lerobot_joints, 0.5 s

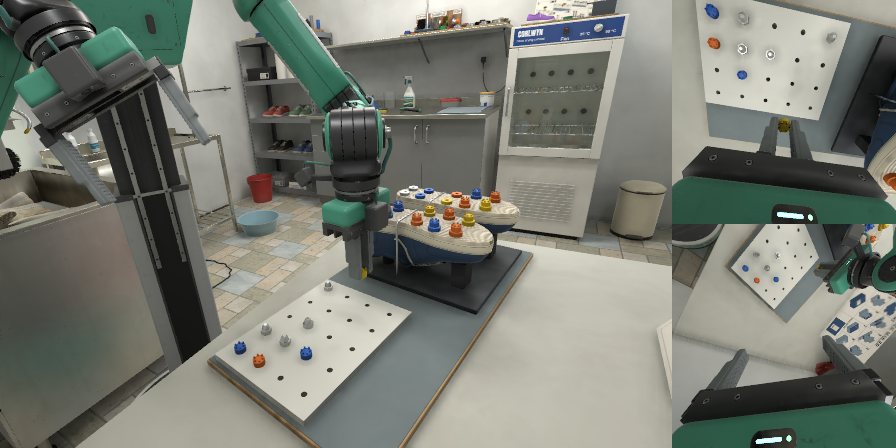R joints 24 5 -36 116 24 -102 60, 517 13 365, 31 36 -88, 14 90 42, 110. L joints 18 31 -33 96 35 -94 53, 518 267 153, 0 0 -100, -36 93 0, 17. Torso joints 901. Base. Camera 952 9 439, -82 42 -38, 48 88 -7
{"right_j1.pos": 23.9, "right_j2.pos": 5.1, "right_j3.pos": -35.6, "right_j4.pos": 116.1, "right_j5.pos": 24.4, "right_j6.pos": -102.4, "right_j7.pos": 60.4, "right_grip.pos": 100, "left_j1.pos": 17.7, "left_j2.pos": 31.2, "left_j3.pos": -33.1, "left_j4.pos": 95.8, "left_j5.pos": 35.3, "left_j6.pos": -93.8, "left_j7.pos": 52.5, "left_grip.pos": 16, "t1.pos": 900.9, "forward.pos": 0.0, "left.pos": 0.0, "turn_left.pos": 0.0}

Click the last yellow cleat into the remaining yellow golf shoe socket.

{"right_j1.pos": 23.9, "right_j2.pos": 5.2, "right_j3.pos": -35.6, "right_j4.pos": 116.1, "right_j5.pos": 24.3, "right_j6.pos": -102.3, "right_j7.pos": 60.4, "right_grip.pos": 100, "left_j1.pos": 9.3, "left_j2.pos": 46.1, "left_j3.pos": -23.6, "left_j4.pos": 106.3, "left_j5.pos": 45.7, "left_j6.pos": -93.6, "left_j7.pos": 49.3, "left_grip.pos": 0, "t1.pos": 901.3, "forward.pos": 0.0, "left.pos": 0.0, "turn_left.pos": 0.0}
